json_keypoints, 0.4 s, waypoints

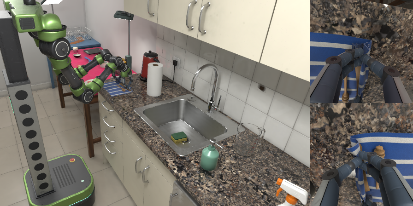R 605 -34 945, 10 0 -100, -99 -2 -10, 0, tips 0 -7 146, 12 3 147, -12 0 146. L 601 123 944, 10 0 -100, 99 2 10, 0, tips 0 7 146, 12 -4 147, -12 -5 147. Base. Camera -178 -1549 1774, 49 71 -50, 84 -54 5
{"right": {"points": [593.1, -34.0, 1064.0, 614.9, -33.5, 945.6, 595.0, -33.8, 943.6], "thumb": [0.0, -7.5, 145.5], "index": [11.5, 3.2, 147.4], "middle": [-11.5, 0.2, 146.3]}, "left": {"points": [588.9, 123.4, 1063.5, 610.8, 123.5, 945.1, 590.9, 123.1, 943.1], "thumb": [0.0, 6.7, 146.0], "index": [11.5, -4.5, 147.5], "middle": [-11.5, -4.7, 147.5]}, "base": [0.0, 0.0, 0.000]}

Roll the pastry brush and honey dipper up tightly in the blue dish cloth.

{"right": {"points": [591.0, -33.8, 1063.8, 612.7, -33.4, 945.4, 592.8, -33.7, 943.4], "thumb": [0.0, 0.5, 142.4], "index": [11.5, -4.6, 144.0], "middle": [-11.5, -5.2, 143.9]}, "left": {"points": [588.3, 123.3, 1063.9, 610.2, 123.4, 945.5, 590.3, 123.0, 943.5], "thumb": [0.0, -3.5, 141.7], "index": [11.5, 5.1, 143.3], "middle": [-11.5, 5.1, 143.3]}, "base": [0.0, -0.1, 0.000]}
